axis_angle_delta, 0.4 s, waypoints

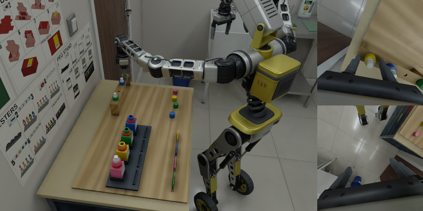R 389 -109 295, 0 0 -100, 0 100 0, 110. L 568 438 112, 0 0 -100, -89 46 0, 55. Base. Camera -541 986 899, 62 -45 -64, -57 -82 2

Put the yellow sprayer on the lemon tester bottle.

right position: 0.0 0.0 0.0
left position: 0.0 0.0 -0.7; rotation: -0.31 -0.17 -0.93 0.8
base: -0.1 0.0 0.0
